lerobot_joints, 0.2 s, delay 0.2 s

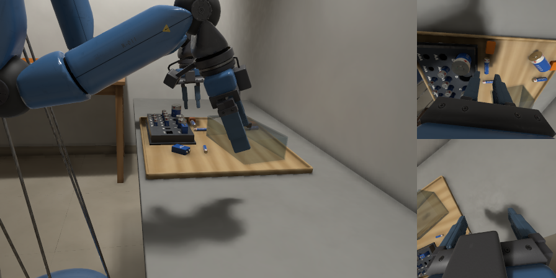R joints 1 -5 125 0 -96 18, 472 -221 938, 42 -1 -91, -29 -95 -12, 94. L joints 19 7 100 10 -103 -114, 481 317 860, 11 -13 -98, 99 -12 13, 30. Torso joints 713. Base. Camera 272 -781 1121, 23 92 -32, 97 -22 7
{"right_j1.pos": 0.7, "right_j2.pos": -4.8, "right_j3.pos": 125.2, "right_j4.pos": -0.2, "right_j5.pos": -95.8, "right_j6.pos": 17.5, "right_grip.pos": 100, "left_j1.pos": 19.2, "left_j2.pos": 7.4, "left_j3.pos": 99.7, "left_j4.pos": 9.6, "left_j5.pos": -103.3, "left_j6.pos": -113.8, "left_grip.pos": 32, "t1.pos": 713.2, "forward.pos": 0.0, "left.pos": 0.0, "turn_left.pos": 0.0}

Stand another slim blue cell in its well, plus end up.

{"right_j1.pos": 0.7, "right_j2.pos": -4.9, "right_j3.pos": 125.3, "right_j4.pos": -0.2, "right_j5.pos": -95.8, "right_j6.pos": 17.5, "right_grip.pos": 100, "left_j1.pos": 23.8, "left_j2.pos": 13.6, "left_j3.pos": 86.1, "left_j4.pos": 15.7, "left_j5.pos": -104.9, "left_j6.pos": -107.7, "left_grip.pos": 32, "t1.pos": 713.2, "forward.pos": 0.0, "left.pos": -0.2, "turn_left.pos": 0.0}
